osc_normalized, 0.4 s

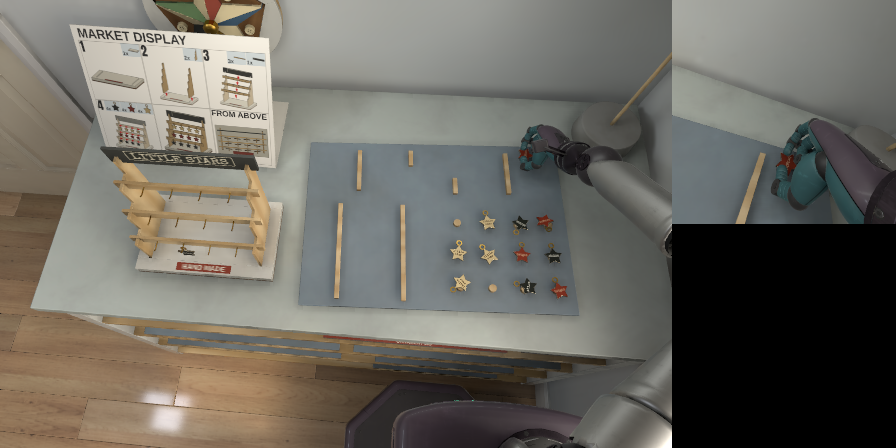R 721 -114 25, 7 34 -94, 99 -9 4, 8, tips 18 30 106, 18 62 108, 6 44 65, -10 42 58, -22 41 53. Base. Camera 122 230 988, 38 7 -92, 9 -100 -4

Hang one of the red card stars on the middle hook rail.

[-0.338, 0.480, 0.162, -0.142, -0.229, 0.284, 0.90, 0.002, 0.009, -0.004, 0.000, 0.000, 0.000, 0.000, 0.000, 0.000, 0.002, -0.005, 0.014, 0.004, -0.007, 0.005, 0.000, 0.000, 0.000]
